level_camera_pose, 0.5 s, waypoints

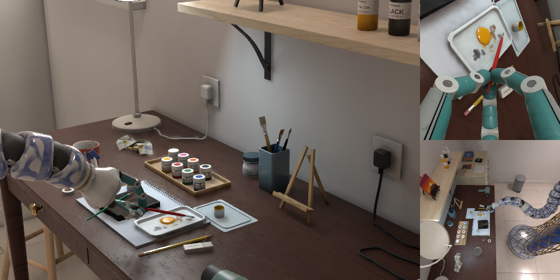R -168 627 1350, 61 64 46, 78 -38 -50, 1, tips 0 -7 146, 8 4 146, -8 4 147. Camera 711, -1 33 94, 100 2 0
R458657588561564546578462450001t500500500i500500500m500500500

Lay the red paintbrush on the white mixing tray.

R454669586561564546578462450000t500502498i496498498m504498498
